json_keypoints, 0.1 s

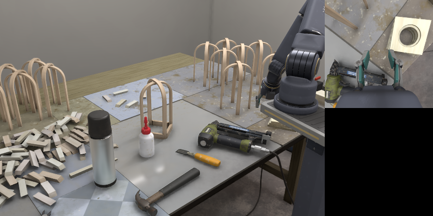R 407 -180 112, 37 -23 -90, -63 -78 -6, 50. Camera -546 820 736, 80 -42 -44, -47 -88 -1
{"arm": {"points": [362.0, -152.4, 219.5, 428.9, -152.6, 113.9, 385.0, -207.1, 109.4]}}

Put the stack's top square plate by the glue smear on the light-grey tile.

{"arm": {"points": [348.0, -200.2, 218.3, 407.9, -202.5, 108.6, 360.5, -254.1, 106.2]}}
